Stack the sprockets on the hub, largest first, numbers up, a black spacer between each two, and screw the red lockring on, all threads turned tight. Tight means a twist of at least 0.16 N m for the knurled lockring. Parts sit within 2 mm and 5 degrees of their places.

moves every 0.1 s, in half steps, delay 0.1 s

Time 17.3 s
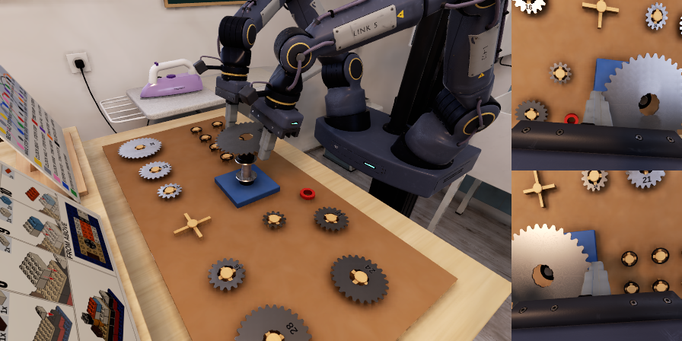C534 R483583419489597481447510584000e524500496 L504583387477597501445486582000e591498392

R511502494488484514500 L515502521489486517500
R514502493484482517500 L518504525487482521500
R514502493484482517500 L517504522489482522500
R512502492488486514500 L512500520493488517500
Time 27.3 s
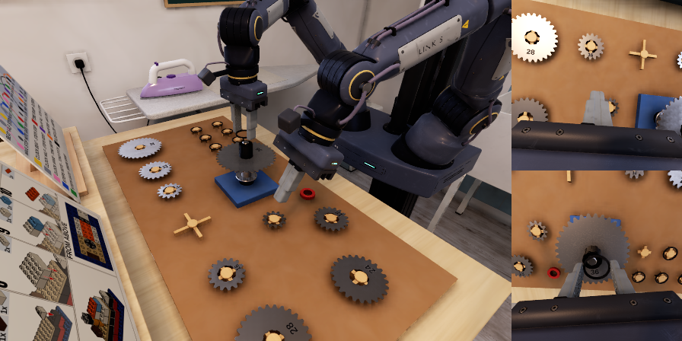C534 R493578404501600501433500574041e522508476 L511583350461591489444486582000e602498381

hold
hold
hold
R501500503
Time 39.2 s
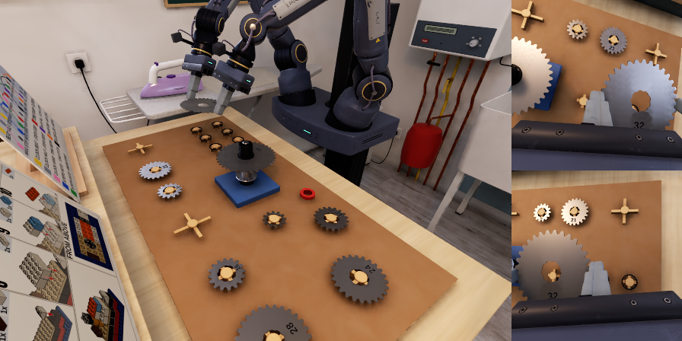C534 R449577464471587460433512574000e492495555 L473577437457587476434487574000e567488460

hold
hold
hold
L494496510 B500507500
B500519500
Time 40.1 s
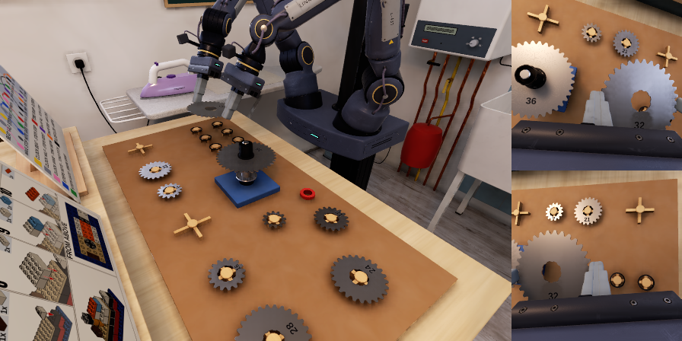C534 R457577453472587460433512573000e499495543 L481577426457587476434488574000e575488449

B500560500
B501560500
B501555500
B500547500
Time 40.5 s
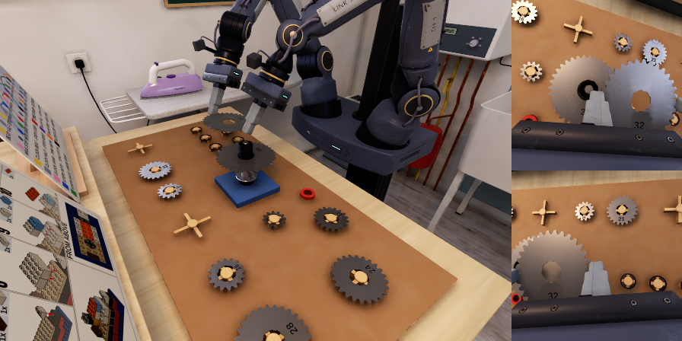C534 R471577431471587460433512573000e514495522 L496577404457587476434487574000e589488427

B500538501
B500525501
B500511500
hold
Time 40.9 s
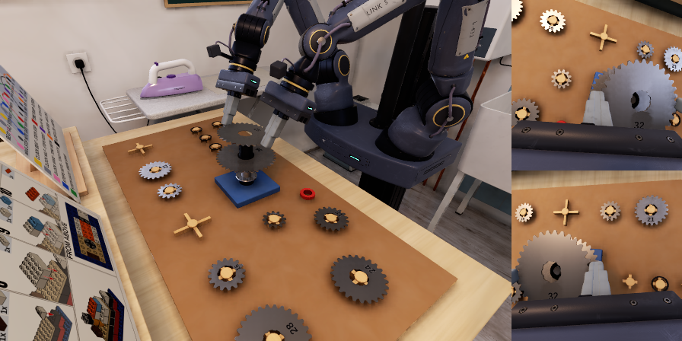C534 R481577416471587460433512573000e523495508 L506577389457587477434487574000e598488413

hold
hold
hold
hold
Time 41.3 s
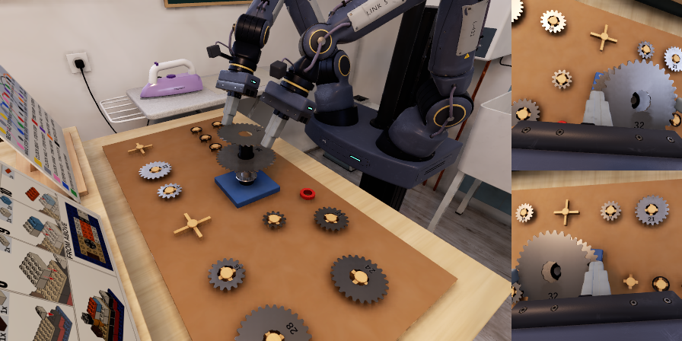C534 R481577417472587460433512573000e523495508 L505577390457587476434487574000e599488413

hold
R514504493494498498500 L496502511499502502500
R516514493 L497510512
R516516493497498497500 L497514512
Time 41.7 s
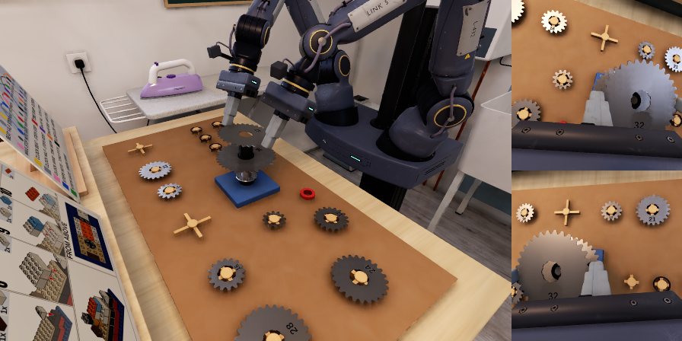C534 R481578416472587459433513573000e523495508 L505578389457587476434488574000e598488413

R514514491497498497500 L496512511501502503500
R512508492 L496506511
R512500492
hold
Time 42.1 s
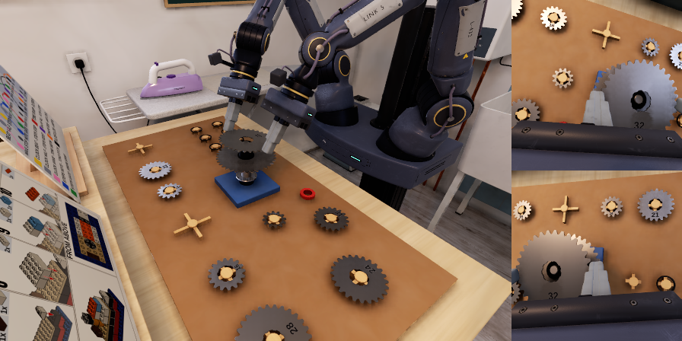C534 R481581417472587459433514573000e522495507 L506581390458587475434489574000e597488414

hold
hold
R511502489 L494500509
R511506489496498499500 L493504508
R511504489 L493504508
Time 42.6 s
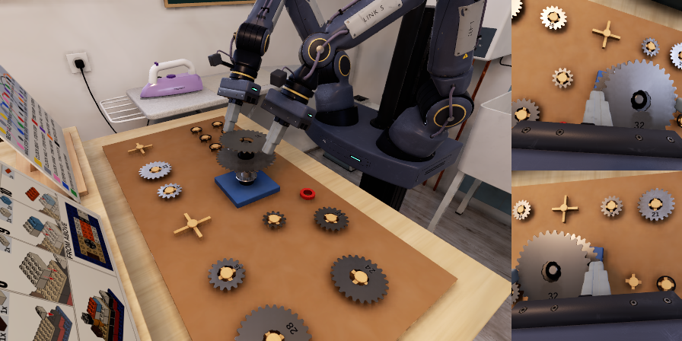C534 R481582417472587459434514573000e522496507 L506582390458587475434489574000e596488414

R511502489 L494502510
R511500489 L494500510
R510500491 L494500510
R511498489 L493498508
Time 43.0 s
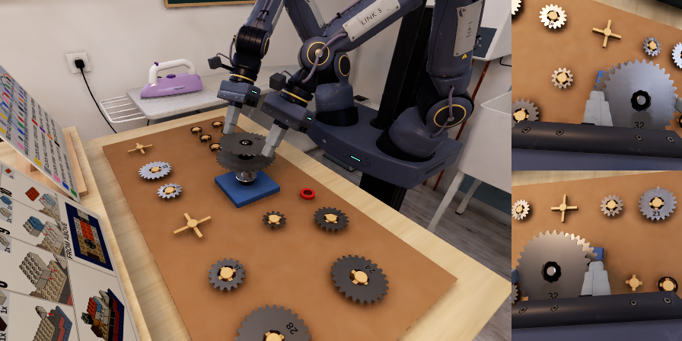C534 R481583416472587459434514573000e522496506 L505583389458587475434489574000e595489414

R511498489 L493498508
R511498489500498496500 L494498510504502500500
R510500491501498492500 L494498510507502499500
R512500492503498493500 L494500510508502497500
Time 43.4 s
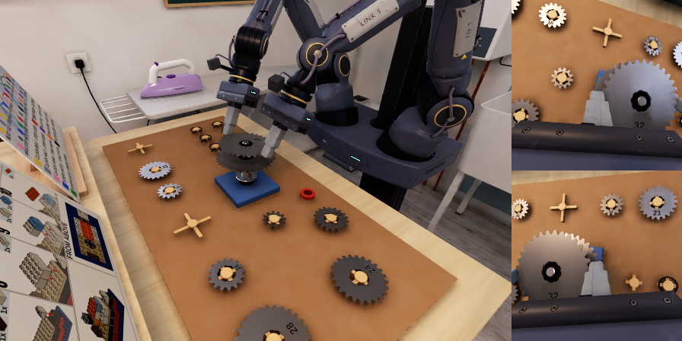C534 R481584416474588460434514574000e521496505 L505584389459588476434489574000e595489413

R512500492503498493500 L496500511508502497500
R513502490504498491500 L496502511508502497500
R512506492504498491500 L496506511508502497500
R512508492 L494506510
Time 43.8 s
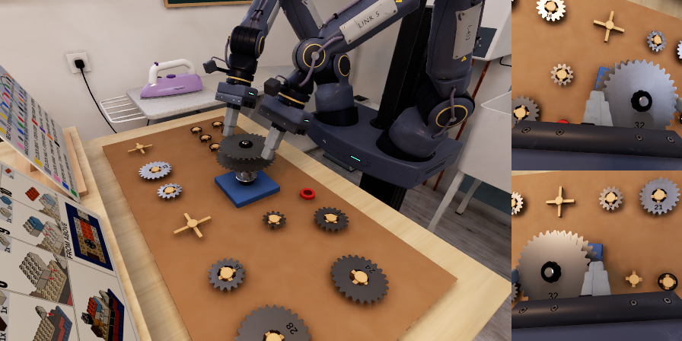C534 R481585416478591464435514575000e519498504 L505585389463591480434489574000e593490411

R513508490 L494506510504500501500
R512506492 L496506511
R510506491 L496506511
R510506491 L496508511
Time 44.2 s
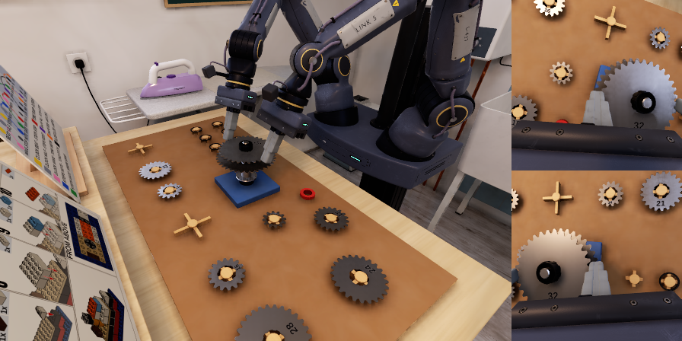C534 R481588416479591465435514575000e518499503 L505587389464592481433489573000e592491410

R513508490 L494508510
R512508492 L494506510
R512506492 L494506510
R513502490
